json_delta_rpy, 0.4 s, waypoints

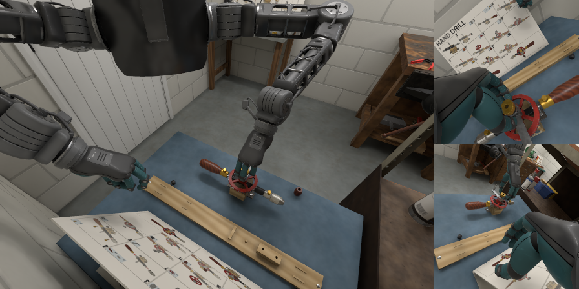R 486 -125 192, 0 0 -100, 18 98 0, 42, tips 15 18 124, 23 76 125, 6 76 125, -10 40 66. L 463 199 120, 0 0 -100, -73 68 0, 32, tips 15 -23 124, 24 -70 125, 6 -71 125, -10 -40 66. Base. Camera 785 28 614, -66 16 -73, 23 97 1

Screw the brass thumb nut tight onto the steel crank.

{"right": {"position": {"x": -0.3, "y": 0.0, "z": 0.4}, "thumb": {"thumb_x": -0.1, "thumb_y": 0.1, "thumb_z": 0.0}, "index": {"index_x": 0.0, "index_y": -0.1, "index_z": 0.0}, "ring": {"ring_x": 0.0, "ring_y": 0.6, "ring_z": -0.3}}, "left": {"position": {"x": 0.4, "y": -1.2, "z": 0.5}, "rotation": {"roll": -0.2, "pitch": 0.1, "yaw": 34.7}, "thumb": {"thumb_x": 0.1, "thumb_y": 0.1, "thumb_z": 0.0}, "index": {"index_x": -0.1, "index_y": 0.3, "index_z": -0.1}, "ring": {"ring_x": 0.0, "ring_y": 0.0, "ring_z": -0.5}}}
